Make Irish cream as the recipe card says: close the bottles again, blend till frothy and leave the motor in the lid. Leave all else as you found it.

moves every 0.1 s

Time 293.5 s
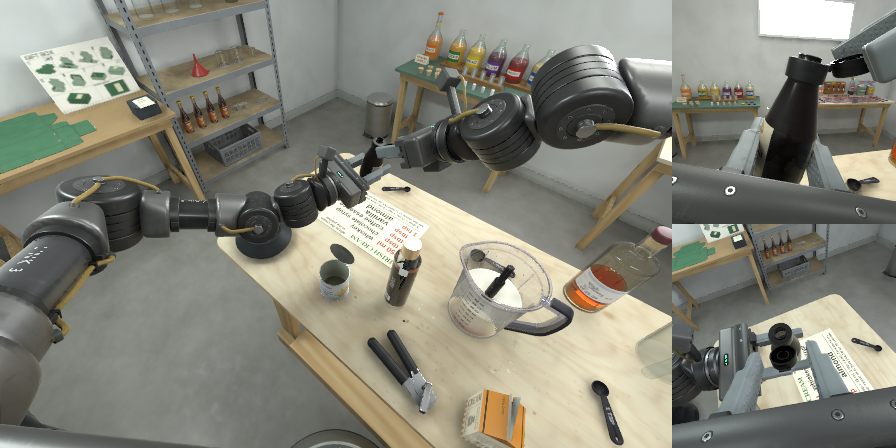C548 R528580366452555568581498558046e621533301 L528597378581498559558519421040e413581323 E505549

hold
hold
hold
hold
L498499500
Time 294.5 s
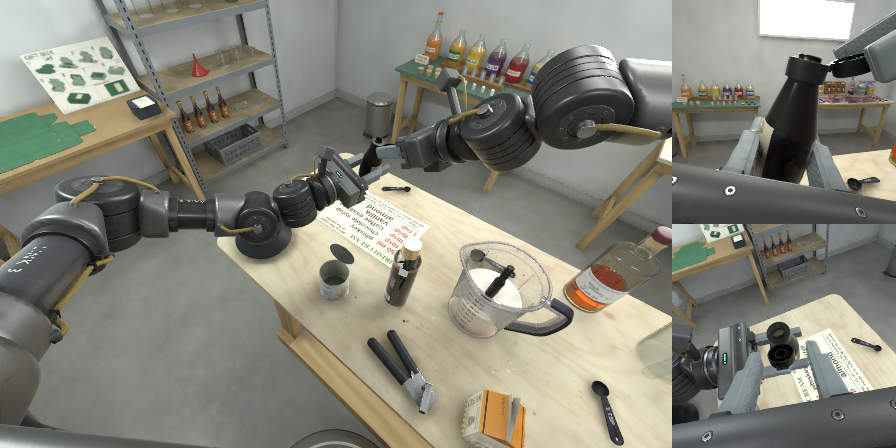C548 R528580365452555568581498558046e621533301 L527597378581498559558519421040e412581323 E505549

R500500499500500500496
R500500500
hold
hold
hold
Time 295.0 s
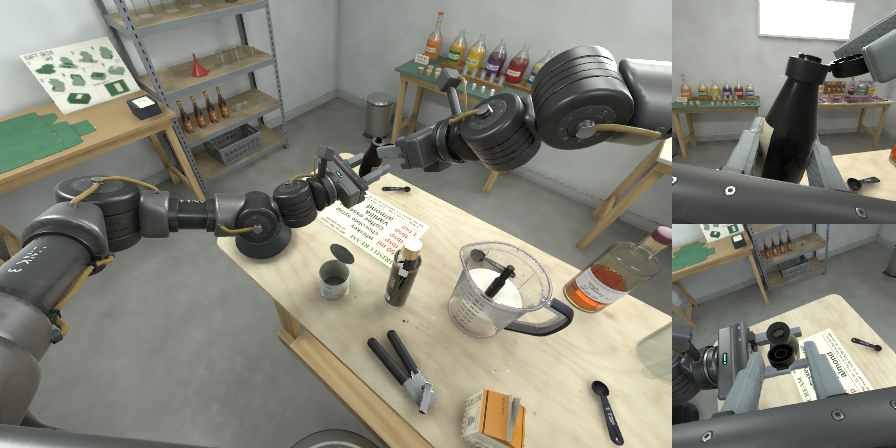C548 R528580365452555568581498558042e621533301 L527597378581498559558519421040e412581323 E505549

R500500499500500500497
hold
R500500500500500500497
hold
R500499500500500500497
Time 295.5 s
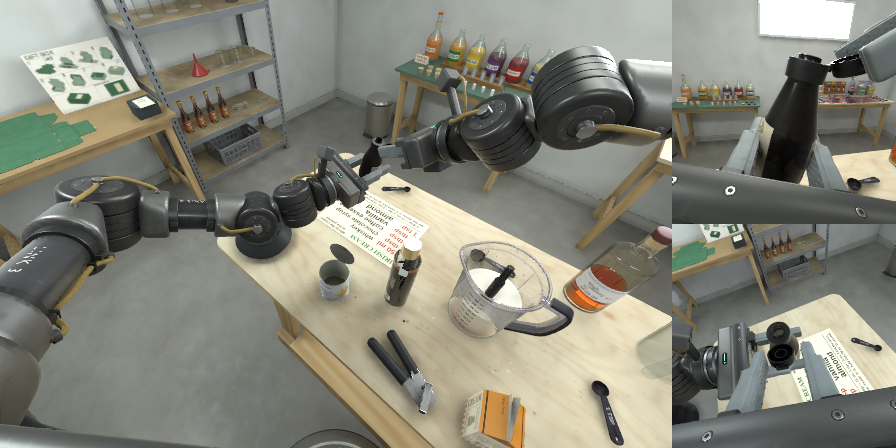C548 R528580366452555568581498558036e621534301 L527597378581498559558519421040e412581323 E505549

hold
R500499499500500500497
hold
R500500500500500500497
hold
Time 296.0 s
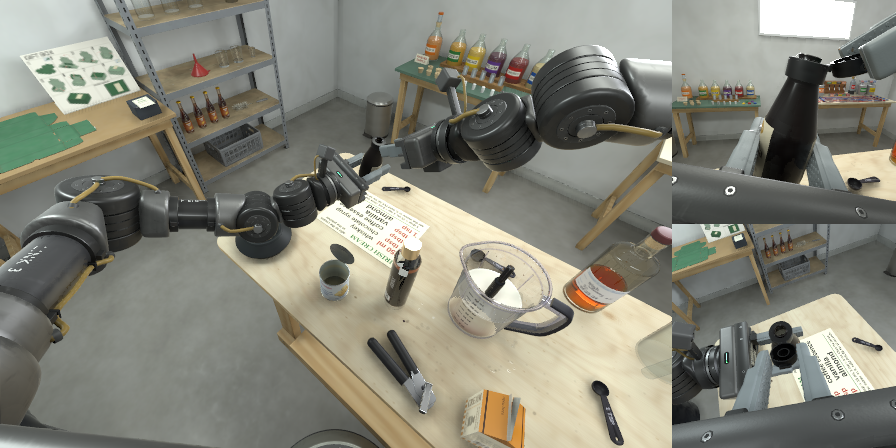C548 R528580365452555568581499558027e621533301 L527597379580498559559519421040e412581323 E505549

R501500501500500500497
hold
R500500501499501499500
R499499502498501498500
R498497503495500496500
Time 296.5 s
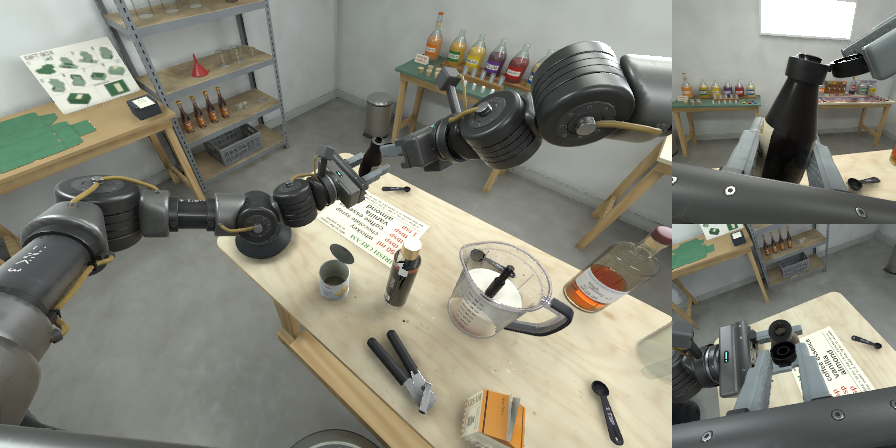C548 R528580365453557567581499558026e620532301 L527597379580499560559519421040e412581323 E505549

R496495505491500494500
R495494506488500491500
R494494508486501490500
R494495509486501489500
R494498508485501489497
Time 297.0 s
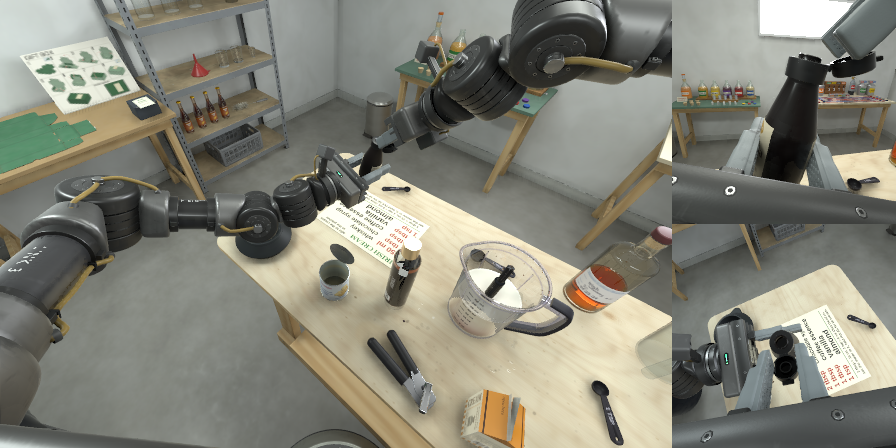C548 R526577368462575554581499558024e608521306 L527597379581498559558519421040e412581323 E505549

R495500507486500489500
R495502506486500490500
R496503505489500492497
hold
R500501500499500498497
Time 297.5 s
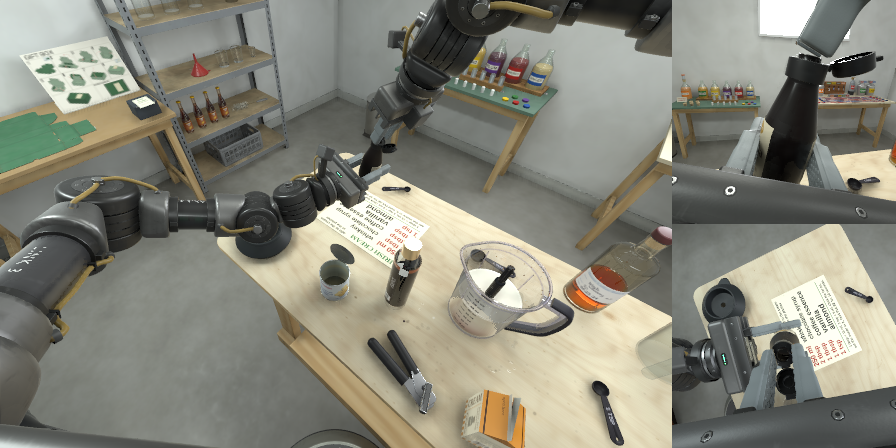C549 R524578371474589537581499559018e591515309 L527597378581498559558519421040e412581323 E505549

hold
R502499499500500500497
hold
R499500500500500500497
hold
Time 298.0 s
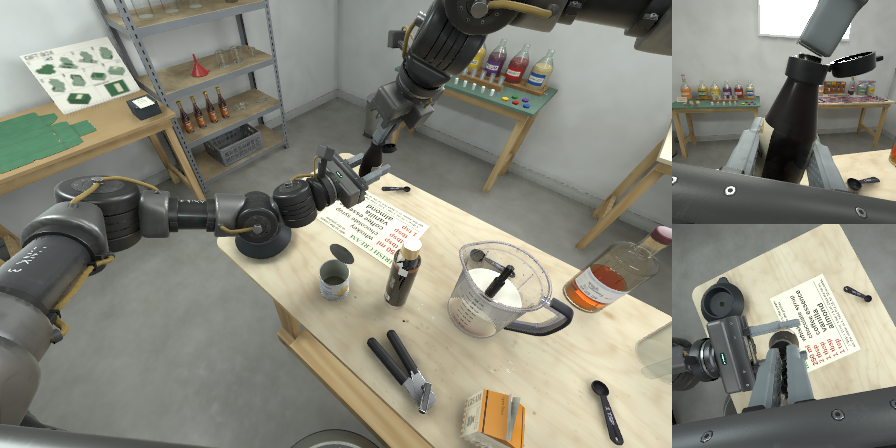C548 R524578371475589537581499559008e591514309 L527597378581498559558519421040e412581323 E505549

R499500500500500500497
hold
hold
hold
hold
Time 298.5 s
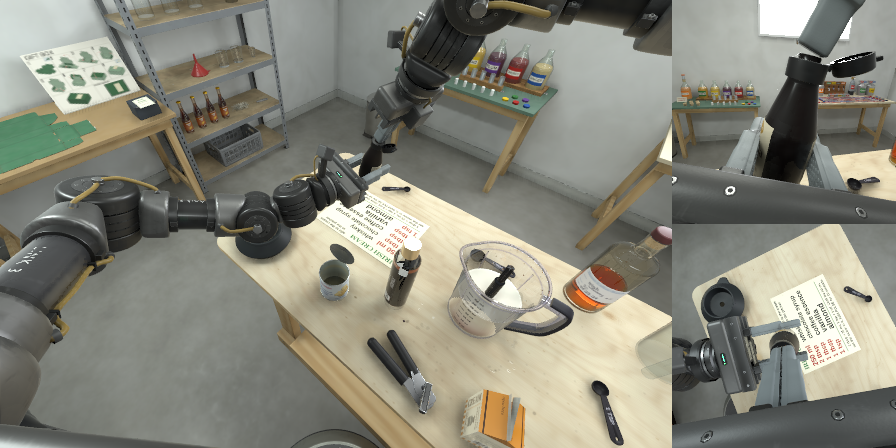C548 R524578371475589537581499559000e591514309 L527597378581498559558519421040e412581323 E505549

hold
hold
hold
hold
hold
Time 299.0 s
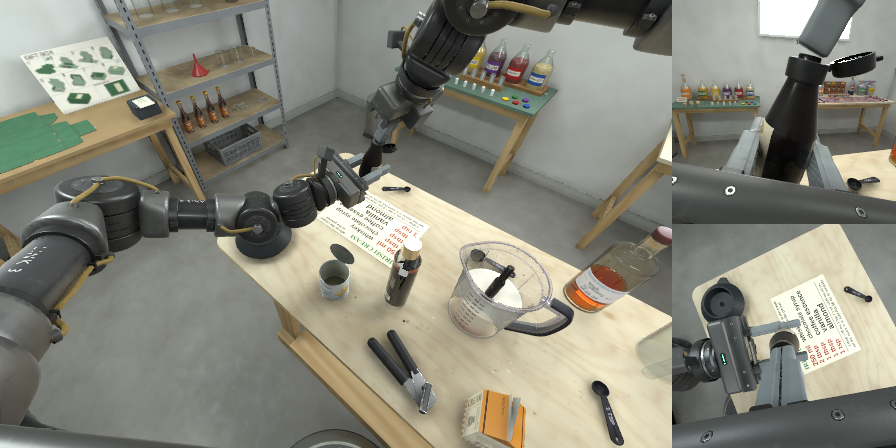C548 R524578371475589537581499559000e591514309 L527597378581498559558519421040e412581323 E505549

hold
hold
hold
hold
hold
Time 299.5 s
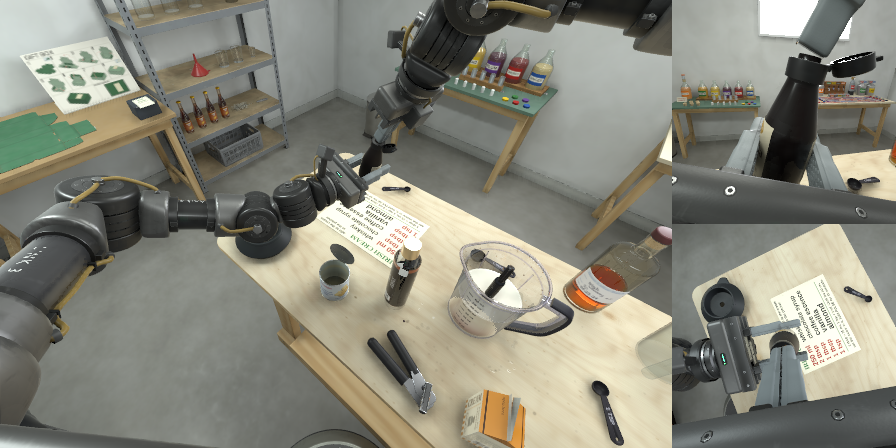C548 R524578371475589537581499559000e591514309 L527597378581498559558519421040e412581323 E505549

hold
hold
hold
hold
hold
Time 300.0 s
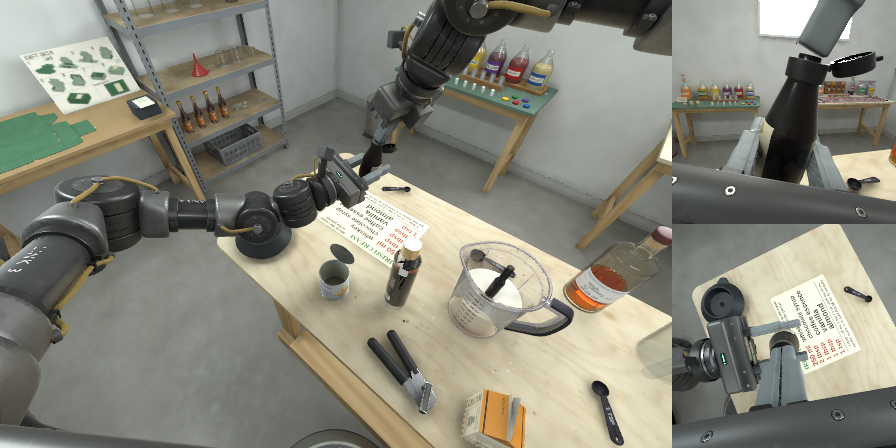C548 R524578371475589537581499559000e591514309 L527597378581498559558519421040e412581323 E505549

hold
R500500499500500500540
R500500499500500500540
R500500500500500500540
R500500500500500500540
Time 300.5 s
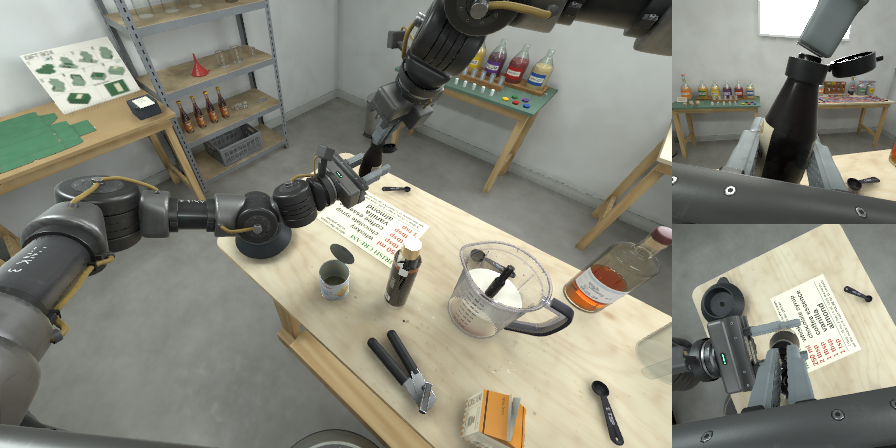C548 R524578371475589537581499559016e591514309 L527597378581498559558519421040e412581323 E505549

R500500500500500500530
hold
hold
hold
R500500499501500501500
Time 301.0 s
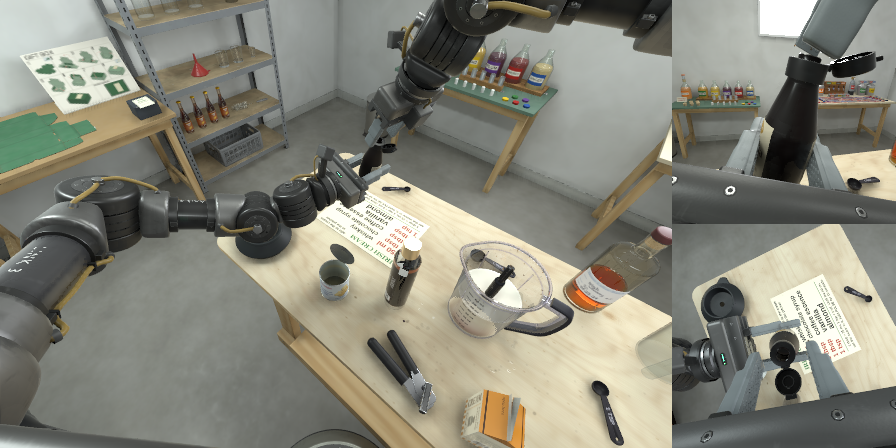C548 R524578371475589537581499559046e591514309 L527597378581498559558519421040e412581323 E505549

R501501498503500502500
R502502497507500504500
R503503495511499508500
R504504493514499511500
R506504492517499512500
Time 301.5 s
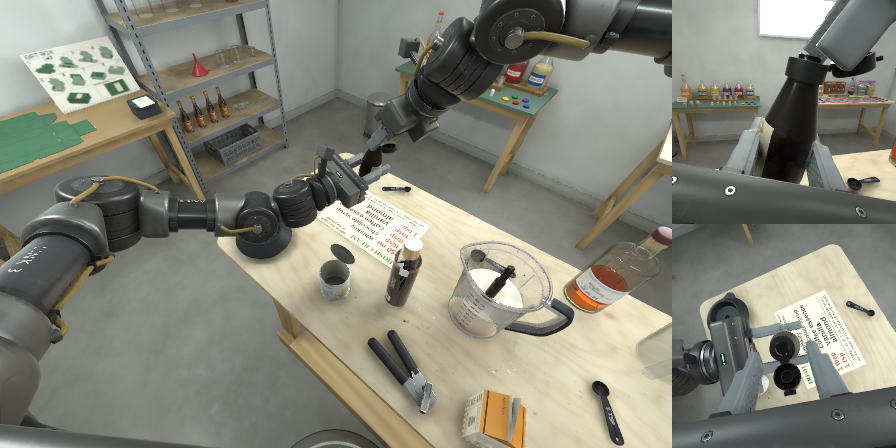C549 R525580369466580549581498559046e603520307 L527597378581498559558519421040e412581323 E505549

R506504492517500512500
R504504492517500512500
R502503493514499511500
R502502495510499508500
R502501497506500505500
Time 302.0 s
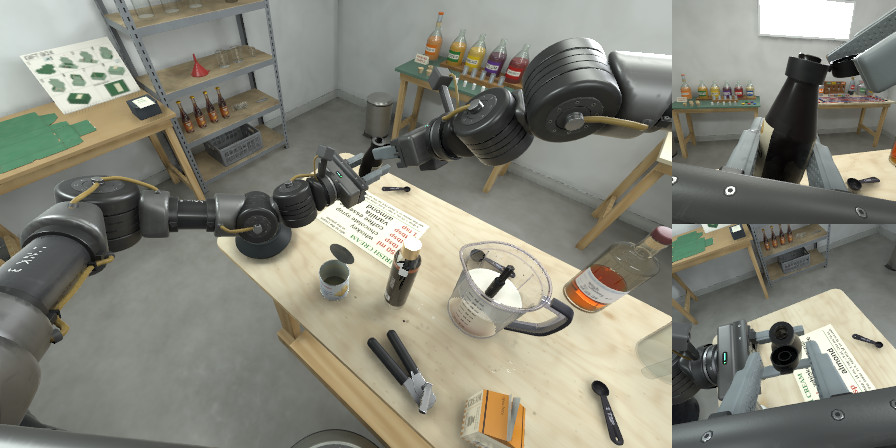C548 R527581366453557567581498559046e620534302 L527597378581498559558519421040e412581323 E505549

hold
hold
hold
hold
R500500500500500500497
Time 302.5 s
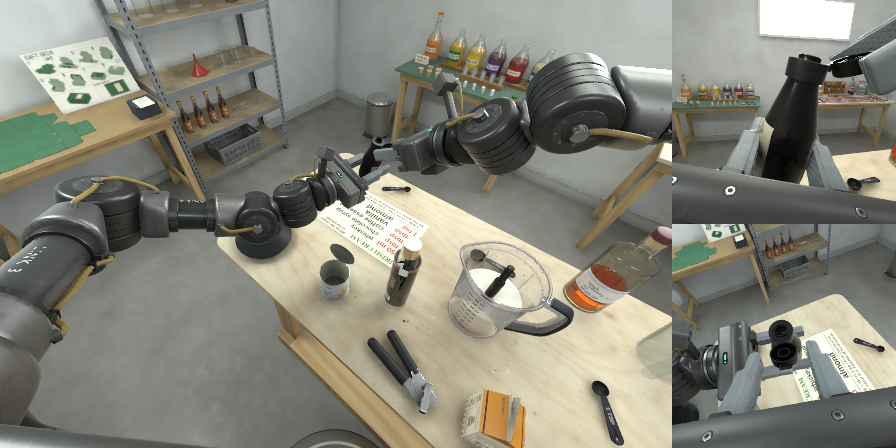C548 R527581366452555568581498559046e621536302 L527597378581498559558519421040e412581323 E505549

R500500500500500500496
hold
R500500499500500500497
hold
R500500500500500500497
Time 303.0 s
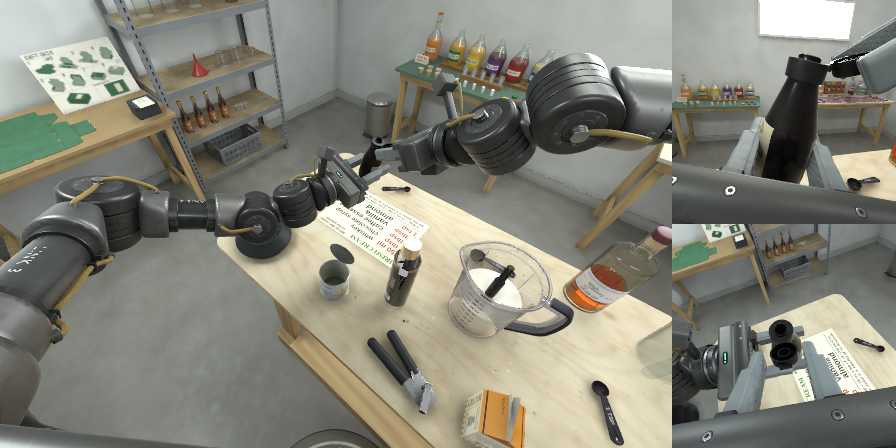C548 R527581365452555568581498559039e621536302 L527597378581498559558519421040e412581323 E505549

hold
R500500500500500500497
hold
R500499499500500500497
hold
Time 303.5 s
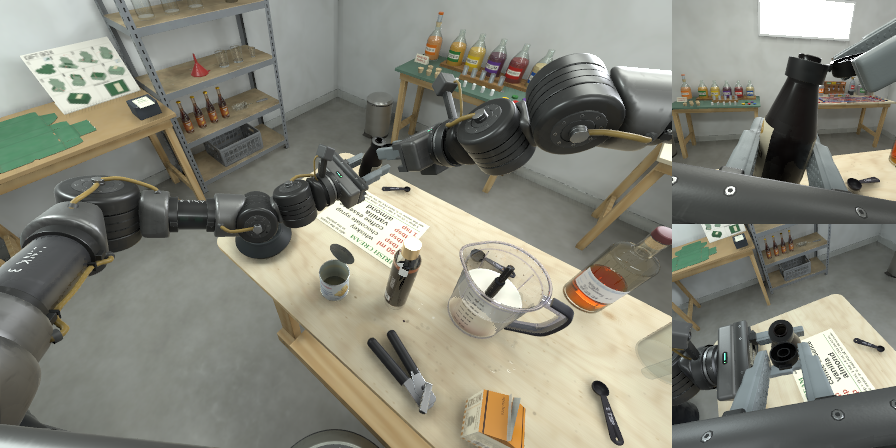C548 R527582366452555568581499559030e621536302 L527597378581498559558519421040e412581323 E505549

R500499500500500500497
R500500500
R499500500500500500497
hold
hold
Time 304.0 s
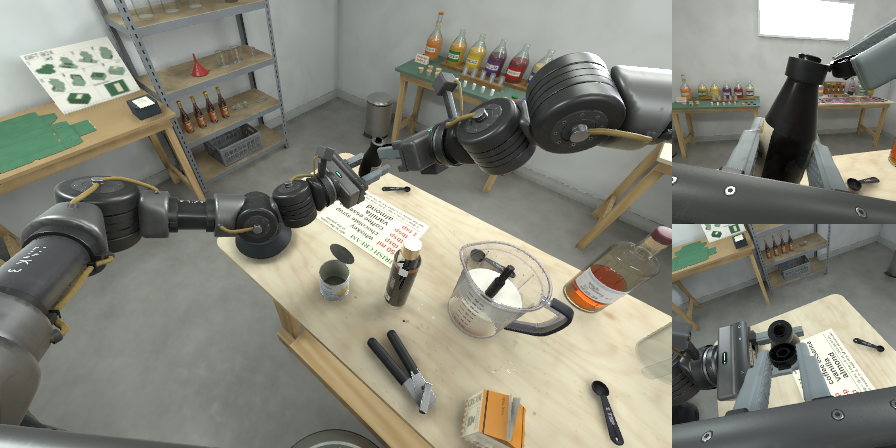C548 R527581366452555568581498559026e621536302 L527597378581498559558519421040e412581323 E505549

hold
R500499499499500499500
R500498500497500498500
R499496501495500496500
R498493501492500494500
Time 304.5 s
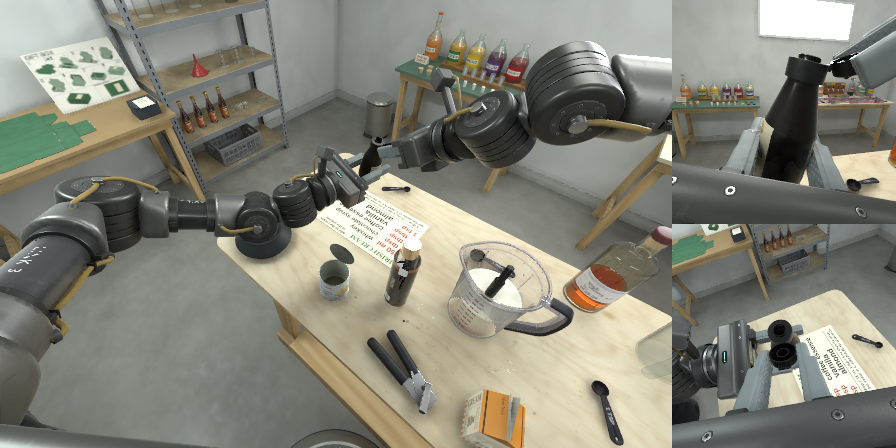C548 R527581366453559566581498559026e619533303 L527597379581498559558519421040e412581323 E505549

R497491502490500493500
R496491504489500492500
R495493506489500492500
R495494507489500492500
R494497507489501491500
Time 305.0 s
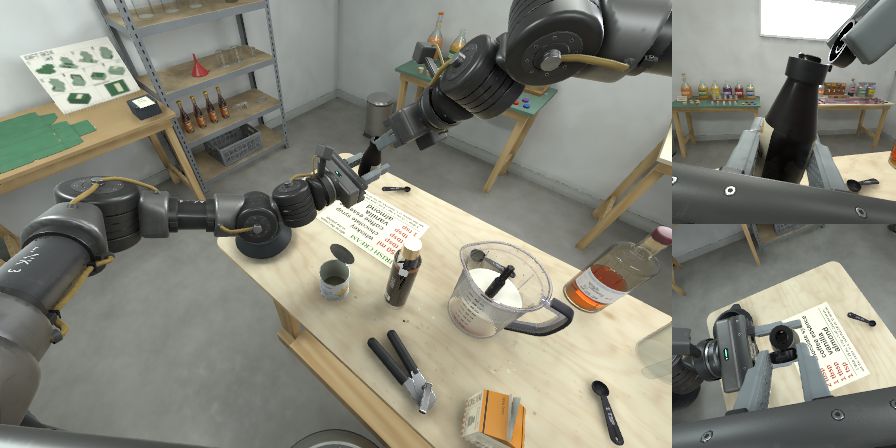C548 R526578368463576552581499559027e607521306 L527597379580498559559518421040e412581323 E505549

R494500508489501491500
R493502507489500492500
R494504506490500493500
R496504505492500494500
R498504503495501496500
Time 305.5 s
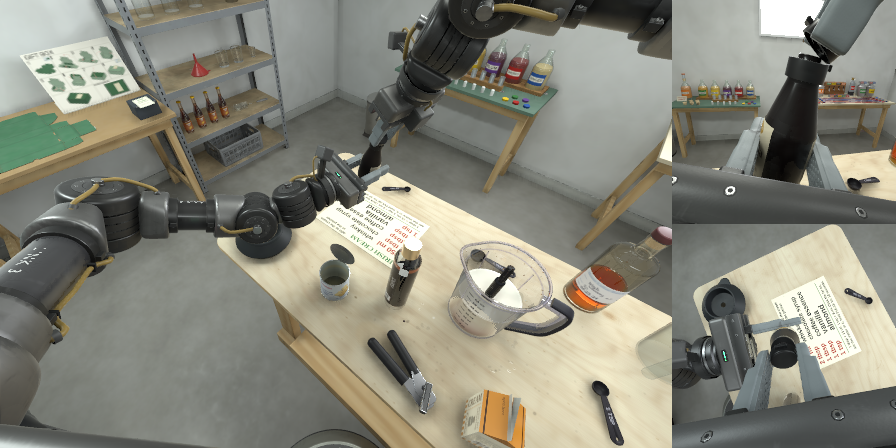C549 R523578370475589537581498559027e591515310 L527598379581498559559519421040e412582323 E505549

hold
R499502500499500500500
hold
hold
hold
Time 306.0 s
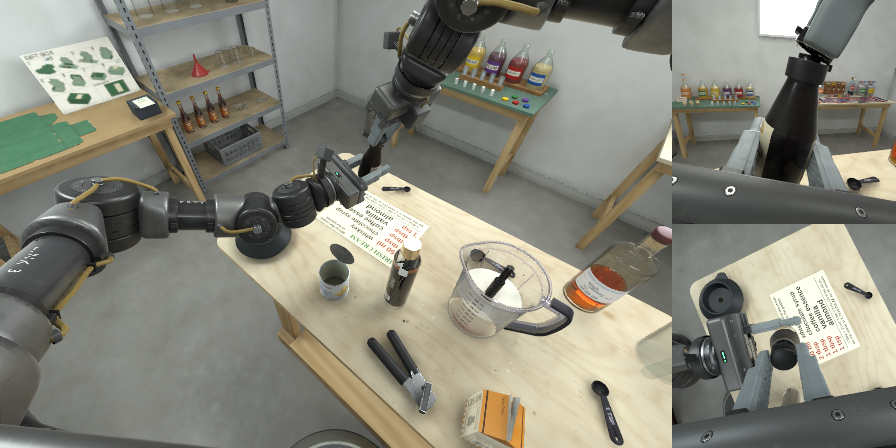C548 R523579371476591535581498559026e588514310 L527598379581498559558519421040e412581323 E505549

R498503501499500499492
R498506501497500498500
R498509501494500495500
R498512500490500493500e468496504
R498514501488501491500e456494503
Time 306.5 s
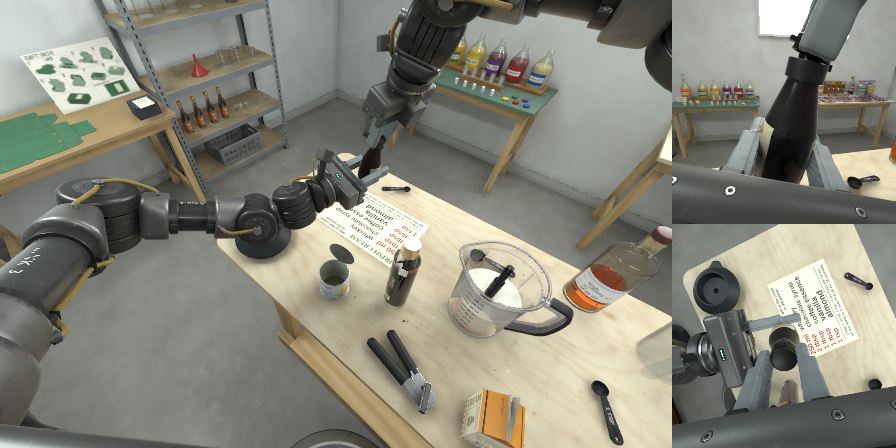C548 R523581371482595527580499559026e580513311 L527599378581498559558520421040e412582323 E505549

R498514501488501490500e450495502
R498514501490501491500e454499501
R499511501493501494500e467501500
R500506500498501497500e487500499
R502500498501500500500e502496498
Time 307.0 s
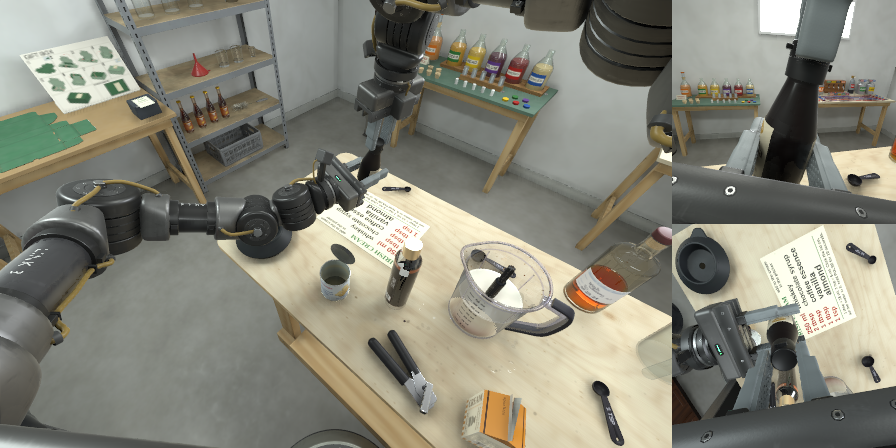C549 R523582371493599513581498559026e564510310 L527600378581498559558519421040e413582323 E505549

R502497497503500501500
R501495498503500502500
R499496499
hold
hold
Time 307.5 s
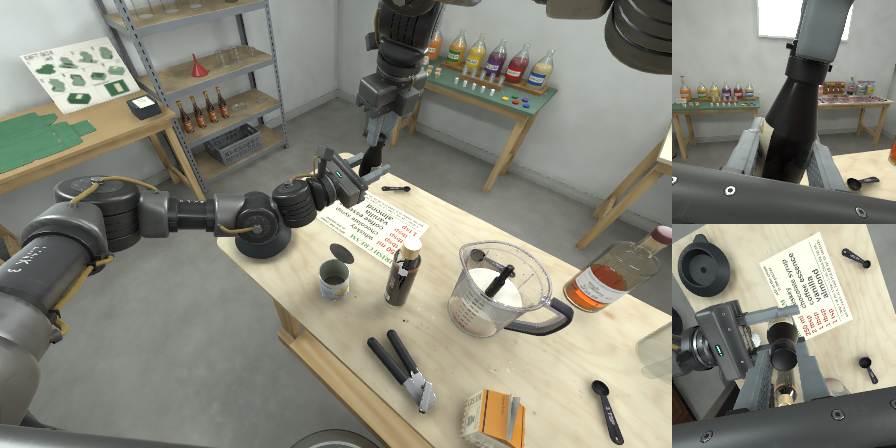C548 R523579371492598516581497559026e566507309 L527597378581497559558520421040e412581323 E505549

hold
hold
R500501499500500501522
hold
R499501499
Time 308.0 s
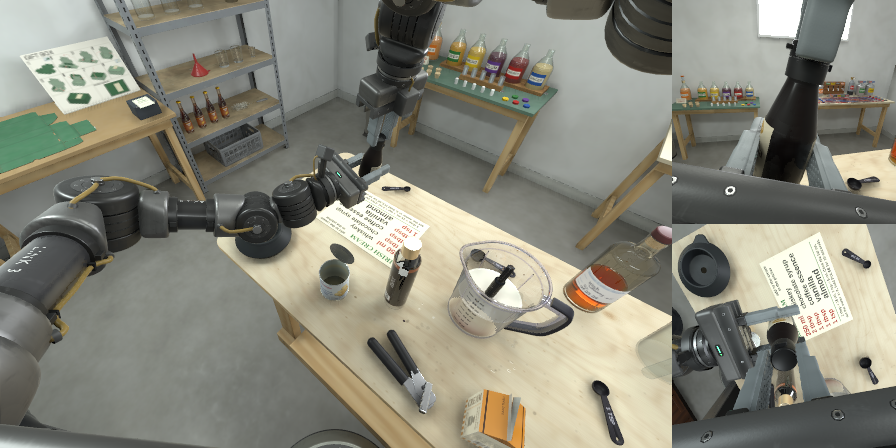C548 R523579371491598516581498559030e566507309 L527597378581498559558520421040e412581323 E505549

hold
hold
hold
R500499500500503501500
R500499499499510502500
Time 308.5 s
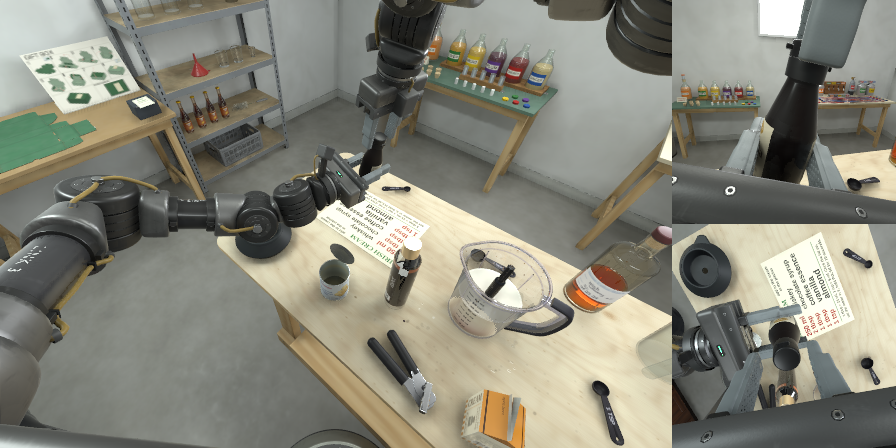C548 R523580371491598516582498558048e567508309 L527597378581498559558519421040e412581323 E505549

R500499499498521503500e501500500
R500499500497534505500
R500498500496544507500e500498499
R500499499496549508500e501497498
R500498499496551509500e501497499
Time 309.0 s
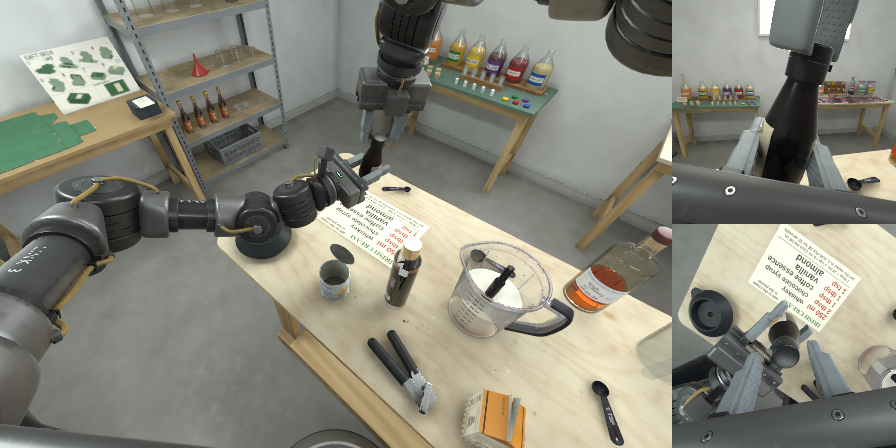C549 R523579370491598516600509501048e567508309 L527597378581498559558519421040e412581323 E505549

R500499499496552509500e501500500
R500499500495552509500e500499499
R500501500495551509500
R500501500495552509500e501501501
R500503500495552509500e501501501
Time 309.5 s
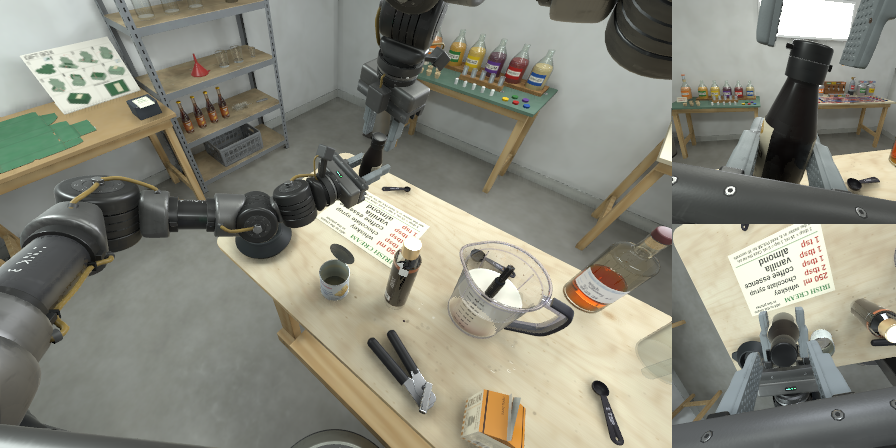C549 R523579370490598517559519422048e568508310 L527597378581498559558519421040e412581323 E505549

R500503500496551508500e500500500
R499504500496551509500e501503501
R499504500496551509500e501503501
R499504500495548509500e501504502
R499504500496540507500e500502501
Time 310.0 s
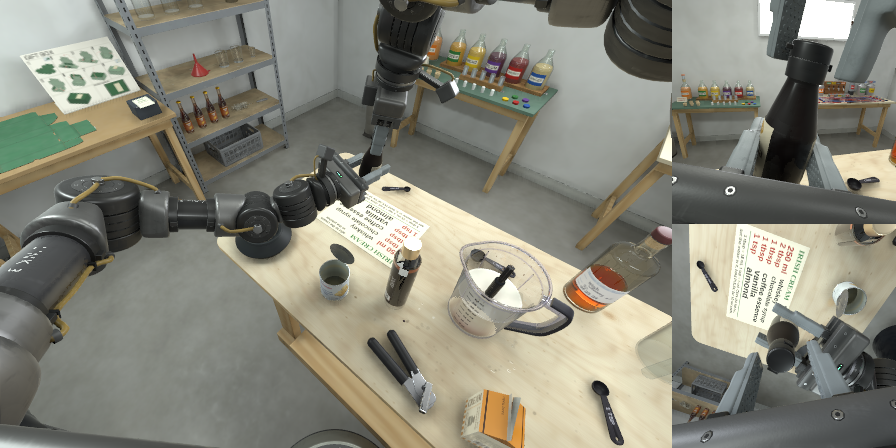C548 R522581371491598518474515405048e568509310 L527597378581498559558519421040e412581323 E505549

R500503501498529505500e500502501
R500501500499517503492
hold
hold
hold
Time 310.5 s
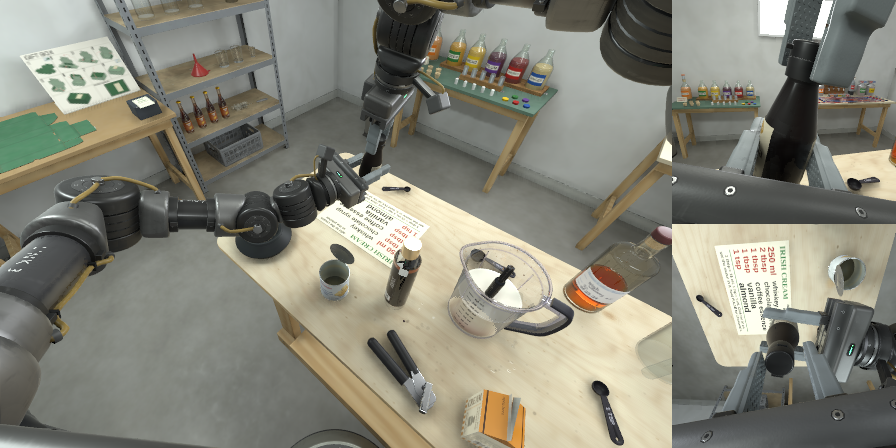C548 R522582371491598518447510416040e568510311 L527597378581498559558519421040e412581323 E505549

R500501500500500500492
hold
R500500499500500500492
hold
R500500498500500500492
